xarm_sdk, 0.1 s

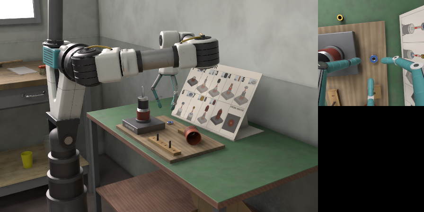R 483 -34 922, -1 0 -100, 81 -59 0, 57, tips 0 -35 199, 30 17 200, -30 17 199. Camera -433 -1378 1424, 52 80 -30, 84 -54 0
arm.set_servo_cartesian([483.3, -33.7, 922.4, -179.9, 0.4, 54.2])
arm.set_gripper_position(275)
arm.move_thumb(0.0, -34.9, 199.2)
arm.move_index(30.2, 17.2, 199.8)
arm.move_middle(-30.1, 17.0, 199.0)

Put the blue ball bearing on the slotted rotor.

arm.set_servo_cartesian([490.9, -35.6, 877.4, -179.7, -0.1, 49.0])
arm.set_gripper_position(276)
arm.move_thumb(0.0, -34.7, 199.2)
arm.move_index(30.2, 17.0, 199.8)
arm.move_middle(-30.4, 17.0, 199.0)
